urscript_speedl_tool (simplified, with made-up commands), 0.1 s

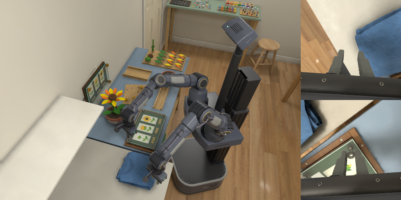R -113 1257 865, 0 100 0, -68 0 73, 16. L 58 1205 540, -1 100 0, -68 0 73, 28. Base. Camera 1335, 2 72 69, 100 -2 0

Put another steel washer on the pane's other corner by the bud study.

right: speedl(in_tool([0.000, 0.001, 0.019, 0.00, 0.00, 0.00]), a=5)
right: rq_move(231)
left: speedl(in_tool([0.000, 0.000, 0.000, 0.00, 0.00, 0.00]), a=5)
left: rq_move(190)
set_base([0.000, 0.000, 0.00])
